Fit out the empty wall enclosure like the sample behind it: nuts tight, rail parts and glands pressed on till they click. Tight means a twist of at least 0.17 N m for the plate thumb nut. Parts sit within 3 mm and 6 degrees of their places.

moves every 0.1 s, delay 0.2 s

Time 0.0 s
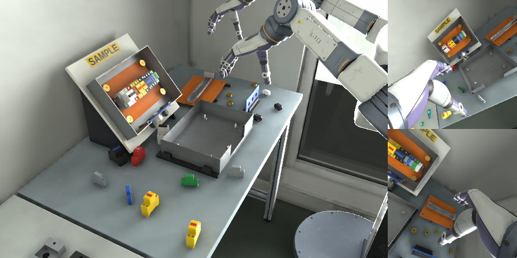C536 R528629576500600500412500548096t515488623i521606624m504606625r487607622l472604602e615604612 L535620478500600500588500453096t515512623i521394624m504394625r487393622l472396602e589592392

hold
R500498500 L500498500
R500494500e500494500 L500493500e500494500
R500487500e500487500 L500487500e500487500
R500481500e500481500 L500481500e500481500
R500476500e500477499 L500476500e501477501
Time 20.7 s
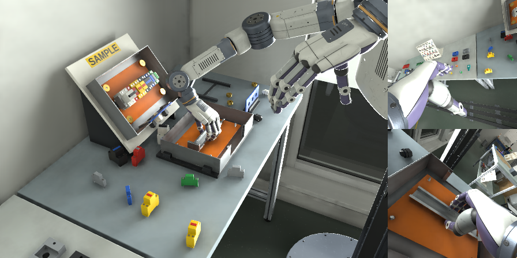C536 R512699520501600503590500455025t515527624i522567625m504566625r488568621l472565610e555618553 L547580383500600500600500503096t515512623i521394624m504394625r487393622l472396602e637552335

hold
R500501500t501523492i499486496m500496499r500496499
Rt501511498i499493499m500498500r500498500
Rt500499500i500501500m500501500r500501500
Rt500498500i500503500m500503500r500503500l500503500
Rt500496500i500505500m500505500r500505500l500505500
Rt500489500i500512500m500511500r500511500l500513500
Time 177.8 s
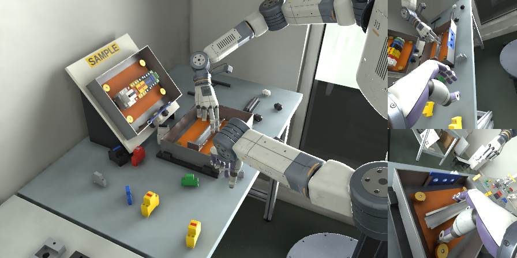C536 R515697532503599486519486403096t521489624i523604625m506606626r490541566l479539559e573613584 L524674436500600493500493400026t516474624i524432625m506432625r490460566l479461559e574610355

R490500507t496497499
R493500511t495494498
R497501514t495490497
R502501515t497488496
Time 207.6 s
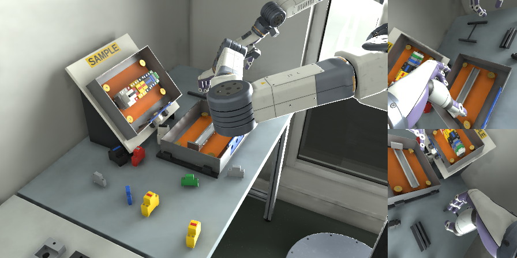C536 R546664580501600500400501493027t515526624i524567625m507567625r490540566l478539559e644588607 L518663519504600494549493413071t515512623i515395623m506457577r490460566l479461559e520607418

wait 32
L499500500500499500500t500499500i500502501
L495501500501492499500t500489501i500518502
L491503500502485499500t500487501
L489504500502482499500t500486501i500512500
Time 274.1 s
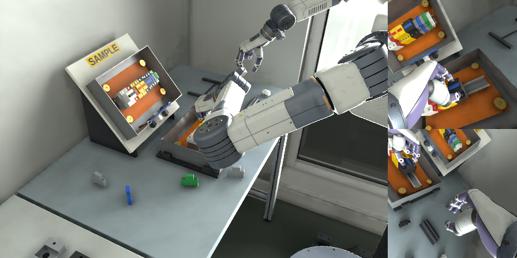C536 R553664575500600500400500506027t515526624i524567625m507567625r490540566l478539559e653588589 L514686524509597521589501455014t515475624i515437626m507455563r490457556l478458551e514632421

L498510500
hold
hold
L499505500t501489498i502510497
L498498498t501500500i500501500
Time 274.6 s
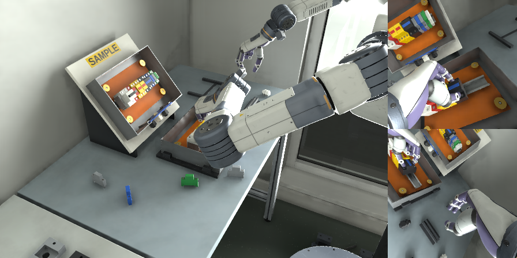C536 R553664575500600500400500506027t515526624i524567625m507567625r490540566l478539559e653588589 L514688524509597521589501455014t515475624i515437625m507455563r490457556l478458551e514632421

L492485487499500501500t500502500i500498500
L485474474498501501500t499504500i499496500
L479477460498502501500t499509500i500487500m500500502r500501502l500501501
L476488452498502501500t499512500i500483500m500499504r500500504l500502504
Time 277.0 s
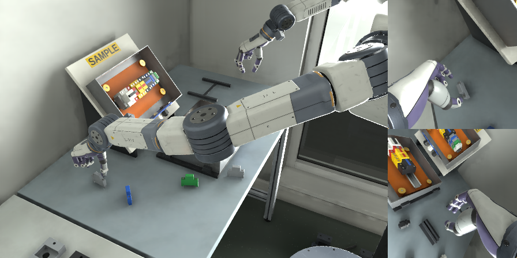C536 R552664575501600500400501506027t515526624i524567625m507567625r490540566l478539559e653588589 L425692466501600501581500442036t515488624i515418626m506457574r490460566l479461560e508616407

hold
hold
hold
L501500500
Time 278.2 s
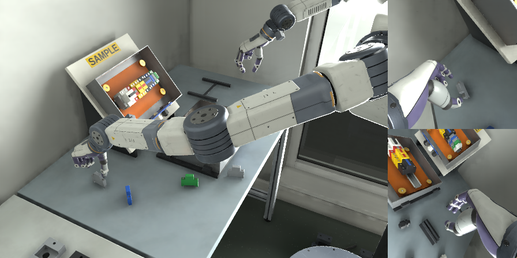C536 R553664575501600500400501506027t515526624i524567625m507567625r490540566l478539559e653588589 L425692466500600500581500441036t515488624i515418626m506457574r490460566l479461560e508616407

hold
hold
L501507500t500488500i500512500
L501514500
L500514500t500489500i500513500
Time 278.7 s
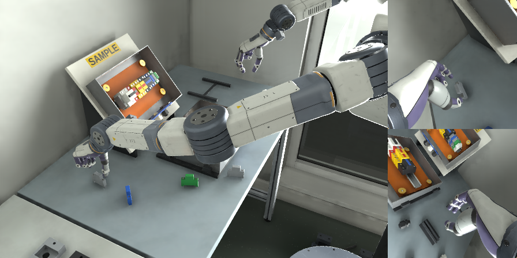C536 R553664575501600500400501506027t515526624i524567625m507567625r490540566l478539559e653588589 L426693466500600500581500441036t515488624i515418626m506457574r490460566l479461560e508617408

L499509500t500490500i500512500
Lt500490500i500507500
Lt500499499i500504499
Lt500496498i501508497m500500499r500500499l500500499
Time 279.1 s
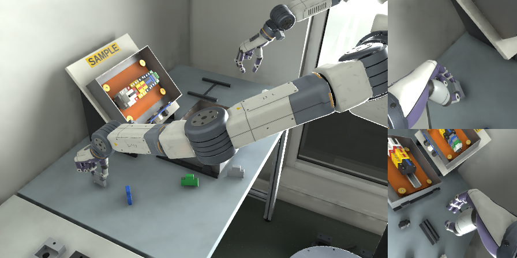C536 R552664575501600500400501506027t515526624i524567625m507567625r490540566l478539559e653588589 L426697466500600501581500441015t515475625i515434626m506457574r490460566l479461560e509619410

Lt501491497i502514496m500500497r500500497l500500497
Lt501486496i502514495l501500497
L500498500i502513496m500500497r500500497l501499497
L500483500t501485496i502513496m500500497r500500497l501499497
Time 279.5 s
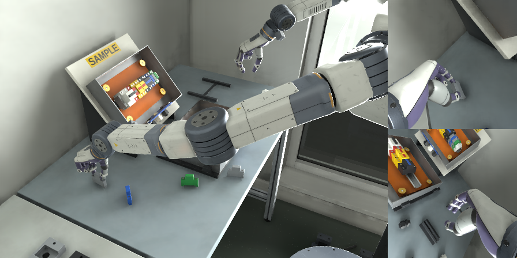C536 R553664575501600500400501506027t515526624i524567625m507567625r490540566l478539559e653588589 L426698466500600501581500441012t515474624i515437625m506456573r490460564l479461558e509619410

L500464500m500500497
L500450500500499500500m500500497r500500497l500500498
L503445501e496471480
L511446507500498500500i502514496m500500497r500499497l500500498
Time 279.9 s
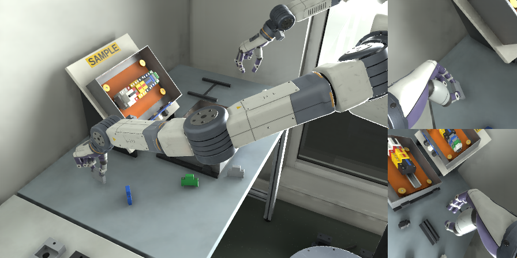C536 R552664575501600500400501506027t515526624i524567625m507567625r490540566l478539559e653588589 L426691466500600500581500441011t515473624i515437625m506456569r490460561l479460555e508616406

L520452514
L531466523500498499500m500500497l500499498
L540479529
L545490533500499500500m500499498r500499499l500499499
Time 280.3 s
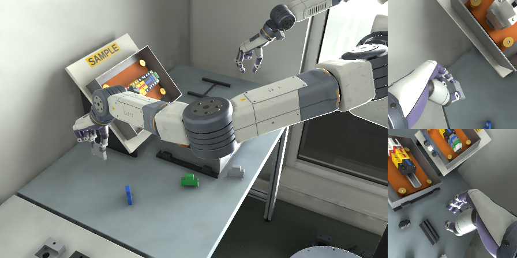C536 R553664575501600500400501506027t515526624i524567625m507567625r490540566l478539559e653588589 L430669469499600500582501443011t515473624i515437625m506456566r490459557l479460552e507605398

L547496534500498500500
L546499533
L547499534500499499500r499498499l500499500e497501510
L547499534500499499500e496503515
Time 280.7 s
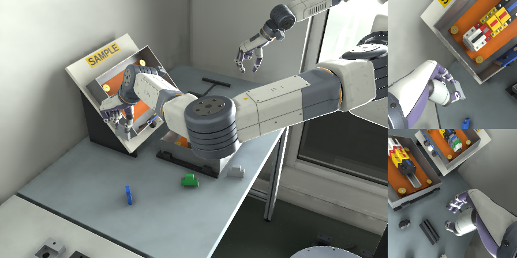C536 R553664575501600500400501506027t515526624i524567625m507567625r490540566l478539559e653588589 L448663482499600500583501445012t515473624i515437625m507455563r490458556l478459551e508603395

L546499534500498499500e495504520
L546499534
L546498534500498500500
L547499533
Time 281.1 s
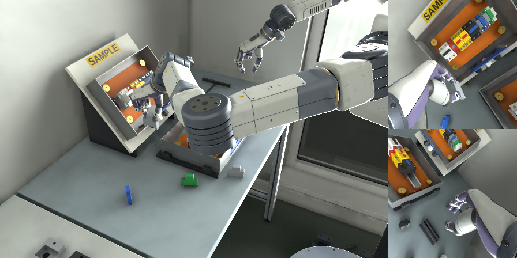C536 R553664575501600500400501506027t515526624i524567625m507567625r490540566l478539559e653588589 L471662498500600500585500447012t515473624i515437625m507455563r490457556l478458551e506605404

L547499534500499500500
L546499533500498499500e498507537
L547499533e499505540
L547500534499499500500
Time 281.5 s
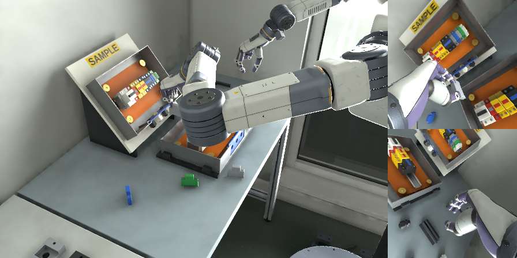C536 R553664575501600500400501506027t515526624i524567625m507567625r490540566l478539559e653588589 L490661512500600501586501449012t515473624i515437625m507455563r490457556l478458551e505610417

L545503533499499500500
L541516530500498500500
L534529524500498500500
L521539514e511519521
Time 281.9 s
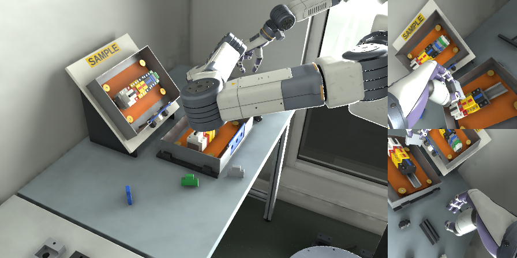C536 R553664575501600500400501506027t515526624i524567625m507567625r490540566l478539559e653588589 L508662524500600500587500451012t515473624i515437625m507455563r490457556l478458551e506612431

L508539506500499500500e508516508
L502526501e505511502
L501510499e502505499
L500500500e500500499
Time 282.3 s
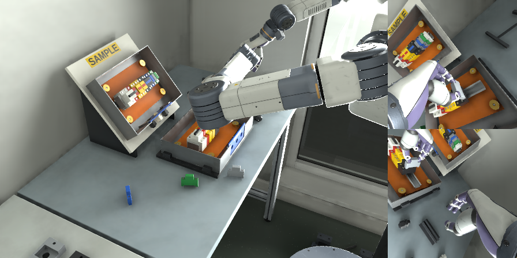C536 R553664575501600500400501506027t515526624i524567625m507567625r490540566l478539559e653587589 L518676531500600500588500453012t515473624i515437625m507455563r490457556l478458551e510620441

hold
hold
hold
L499499500
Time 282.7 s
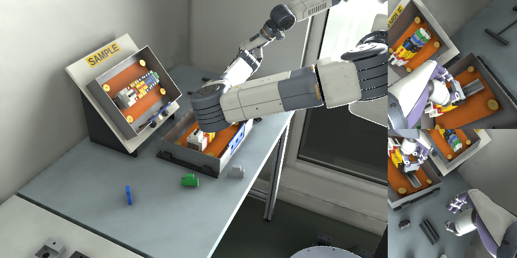C536 R553664575501600500400501506027t515526624i524567625m507567625r490540566l478539559e653587589 L518679531500600500588500453012t515473624i515437625m507455563r490457556l478458551e511622441

hold
hold
hold
L499509499501500500500
L497518497t502486497
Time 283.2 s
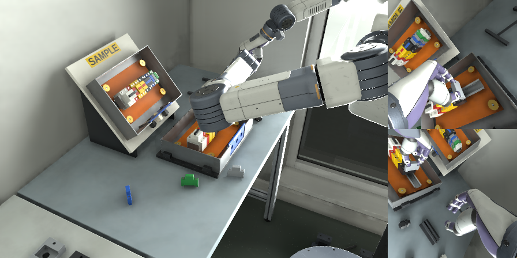C536 R553664575501600500400501506027t515526624i524567625m507567625r490540566l478539559e653587589 L518678531500600500588500453012t515473624i515437625m507455563r490457556l478458551e511622441

L497521496501500500500
L498518497
L500514498
L500511499
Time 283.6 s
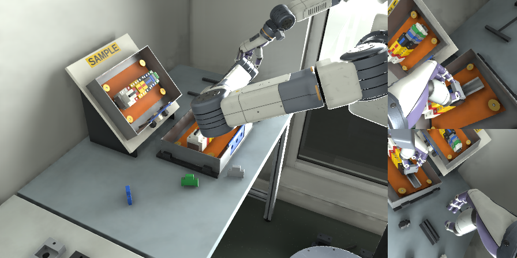C536 R552664575501600500400501506027t515526624i524567625m507567625r490540566l478539559e653587589 L517685530500600501588501453012t515473624i515437626m507455563r490457556l478458551e512624439

L500512500
L500515499
L499514498e501503501
hold
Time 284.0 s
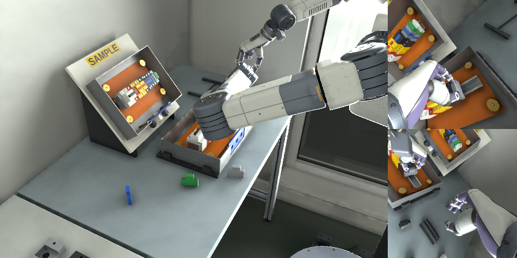C536 R553664575500600500400500506027t515526624i524567625m507567625r490540566l478539559e653587589 L517688530500600502588501453012t515473624i515438625m507455563r490457556l478458551e513627439

hold
hold
L499505499t501489498i502511497
L498497498t500496499i500504499
L495479495499503500500t500501500i500499500
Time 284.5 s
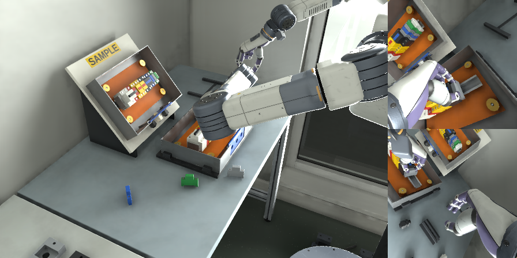C536 R553664575500600500400500506027t515526624i524567625m507567625r490540566l478539559e653588589 L517689530500600502588501453012t515474624i515438625m507455563r490457556l478458551e513626439

L491462489500507501500t500503500i500497500
L481462476501510501500t500505500i500495500e485473466
L473476464500511500500t499515500i499482500m500502503r500502504l501502503e487474453
L467490459499511499500t500512500i500483500m500503505l500501503e492479447
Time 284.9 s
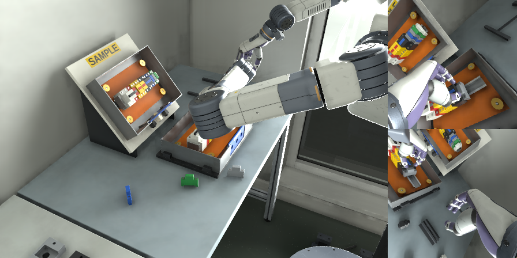C536 R552664575501600500400501506027t515526624i524567625m507567625r490540566l478539559e653588589 L515682528500600501586501449014t516476624i515437625m507455563r490457556l478458551e510622435

L465498459500511499500t500507500m500502507r500502506l501502505e497482446
L465501459500510500500m500500506r500500504l500501503e501483448
L466500457500510500500m500499505r500500504e505483450
L466500457500511500500m500499504l500500502e507482454
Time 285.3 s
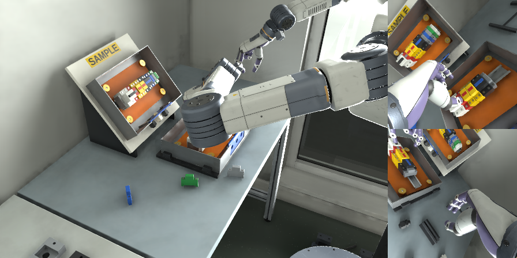C536 R552664575501600500400501506027t515526624i524567625m507567625r490540566l478539559e653588589 L500676510500600501575501434035t515488625i515418626m507458570r490459561l478460555e506611409

L465501457500511500500r500500502e509483458
L465501458500511500500r500500502l501500502e510484464
L464501458500511500500e510482468
L465501458500511500500r500501501l501500501e510485473
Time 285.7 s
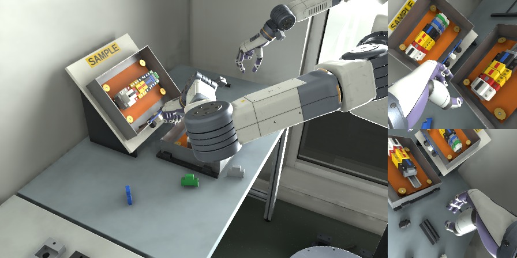C536 R553664575500600500400500506027t515526624i524567625m507567625r490540566l478539559e653588589 L487676494500600501566501425036t515489625i515418626m507457574r490459564l478461558e509606395

L466500458500510500500
L466501457500510500500l500500501
L465502457500511500500
L465503458500511500500
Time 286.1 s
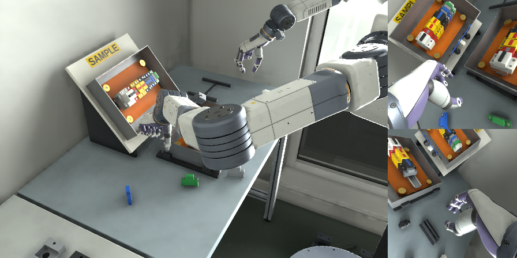C536 R553664575500600500400500506027t515526624i524567625m507567625r490540566l478539559e653588589 L473676477500600501553500415036t515489625i515418626m507457574r490460566l479461559e513600383

L466505459499511500500
L469514462499512501500
L473525467500512501500
L484533480500510500500
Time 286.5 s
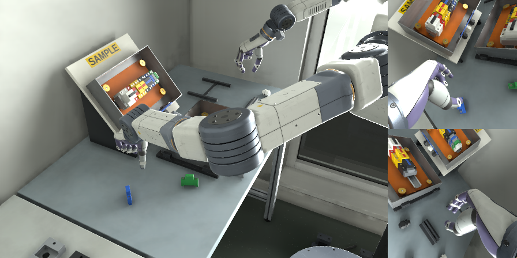C536 R553664575501600500400501506027t515526624i524567625m507567625r490540566l478539559e653588589 L458677459501600500540500408036t515489625i515418626m507457574r490460566l478461560e515599379

L493535491500507500500
L499523498500504500500
hold
hold
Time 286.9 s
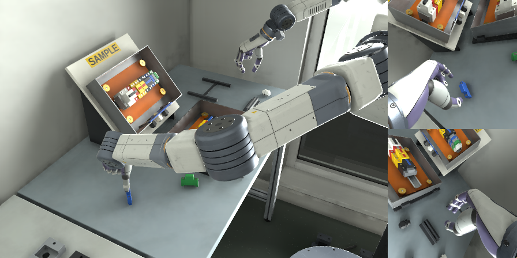C536 R552664575501600500400501506027t515526624i524567625m507567625r490540566l478539559e653588589 L450689449501600501526500404036t515489625i515418626m507457574r490460566l478461560e514606384

hold
L502502502499500501500
L504504505499501501500
hold
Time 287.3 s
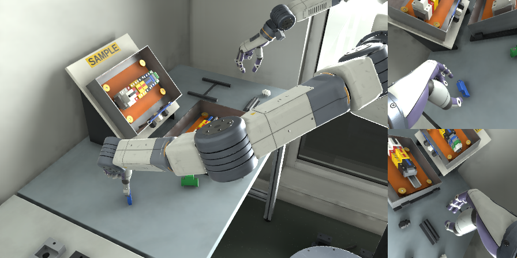C536 R553664575501600500400501506027t515526624i524567625m507567625r490540566l478539559e653588589 L450691449501600501525500403036t515489625i515418626m507457574r490460566l478461560e514608384

hold
hold
L500508500t500495500i500506500
L500515500t500489500i500512500e498505506
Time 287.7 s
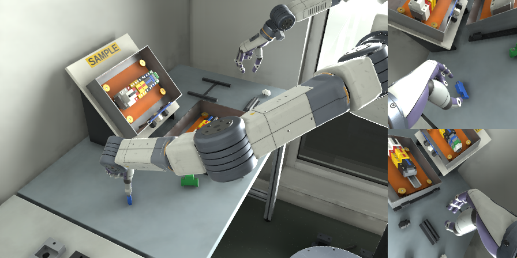C536 R553664575501600500400501506027t515526624i524567625m507567625r490540566l478539559e653588589 L451692450500600500524500403036t515489625i515418626m507457574r490460566l478461560e513608384

L500515500t500489500i500512500
L499509500t500489500i500513500
Lt500490500i500511500
Lt500490500i500506500
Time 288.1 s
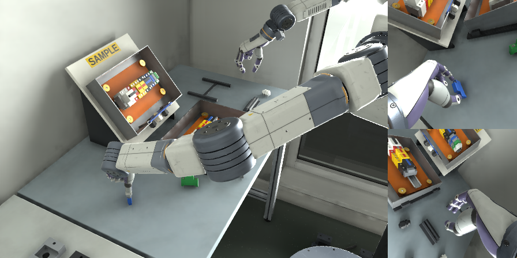C536 R553664575501600500400501506027t515526624i524567625m507567625r490540566l478539559e653588589 L451697450500600500524500403022t515479625i515428626m507457574r490460566l478461560e513609386

Lt500498499i500503499
Lt501494497i501508497m500500498r500500498l501500499
L500502500t501489496i502514495m500500497r500500497l501500497
L500498499t501487496i502514495m500500497r500500497
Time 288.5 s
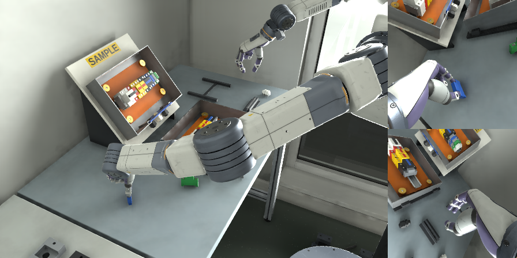C536 R553664575500600500400500506027t515526624i524567625m507567625r490540566l478539559e653588589 L451697450500600500524500403012t515473625i515435626m507457574r490460566l478461560e513610387

L500483499500497500500t501486496i502513496m500500497r500500497l501500497
L500464500500495500500m500500497r500500497
L503451503500492500500m500500497r500500497l500500498
L507448508500491500500m500500497r500500497l500500498
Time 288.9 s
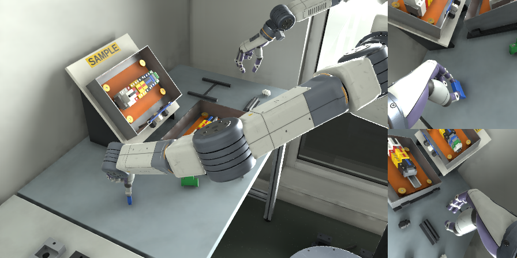C536 R552664575501600500400501506027t515526624i524567625m507567625r490540566l478539559e653588589 L451695450500600500526500403011t515473624i515438625m507457571r490460563l479461556e513608385

L515454519500490500500
L522465529500490499500t501487497m500500497r500499497l500499498
L529479537500490499500
L532491541500490500500m500500497l500499498e495495507
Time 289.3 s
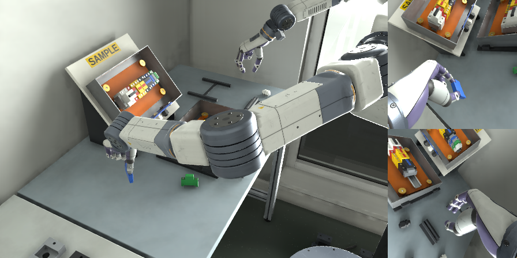C536 R553664575501600500400501506027t515526624i524567625m507567625r490540566l478539559e653588589 L454675454499600499537500407011t515473624i515437625m507456567r490460559l479460554e516598377

L534497543501490500500
L535499544501490499500m500499498r500498499l500499499
L535501543500489499500
L534500543500489500500
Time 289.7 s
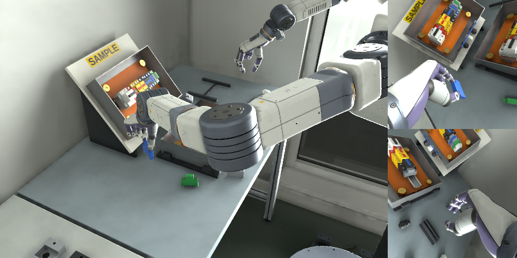C536 R553664575501600500400501506027t515526624i524567625m507567625r490540566l478539559e653587589 L468669470499600500550500414011t515473624i515437625m507456564r490460557l478459552e514596379

L534500543500490500500
L534500543500490500500
L534499543501490500500e488512540
L535500543500490500500e489512545
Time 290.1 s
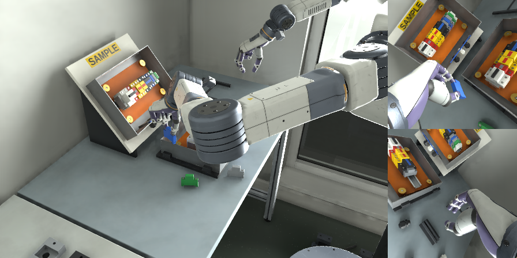C536 R553664575501600500400501506027t515526624i524567625m507567625r490540566l478539559e653588589 L484669491500600499564500423012t515473624i515437625m507455563r490458556l478458551e508602394

L534500543500490500500e491513549
L536500544500489500500e494515554
L535500543500489500500e497513555
L535501543500490500500e501512556
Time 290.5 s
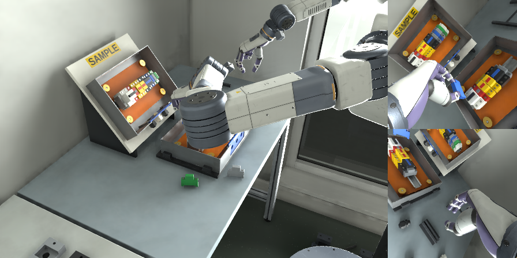C536 R553664575501600500400501506027t515526624i524567625m507567625r490540566l478539559e653588589 L499669509500600500575500434012t515473624i515437625m507455563r490458556l478458551e505608414

L533504542500490500500e506513557
L532509541500490500500
L524519530500492500500
L515526517500494500500
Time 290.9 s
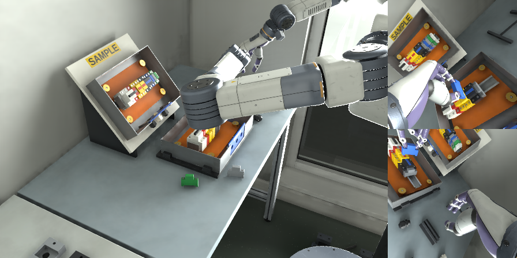C536 R553664575501600500400501506027t515526624i524567625m507567625r490540566l478539559e653588589 L514670527500600500584500446012t515473624i515437625m507455563r490458556l478458551e507614438

L505519506
hold
hold
hold
